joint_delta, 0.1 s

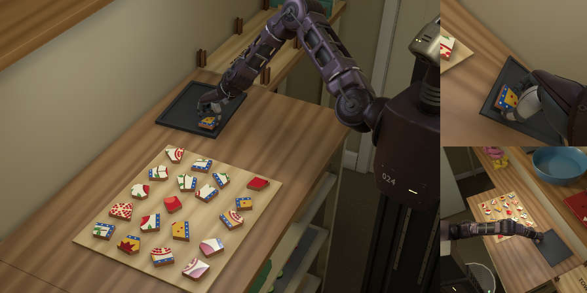R joints 39 125 -107 99 29 -15 119, 72 -662 42, 0 0 -100, 22 -98 0, 22, tips 14 15 105, 13 62 106, 5 38 53, -8 36 47, -19 35 43. Torso joints 654. Base. Camera 1179 465 1138, -57 -56 -60, -70 71 1

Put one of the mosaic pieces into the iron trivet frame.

R515492488494494496502485t501512498i501487498m500500500r500500500l500500500 B500500500
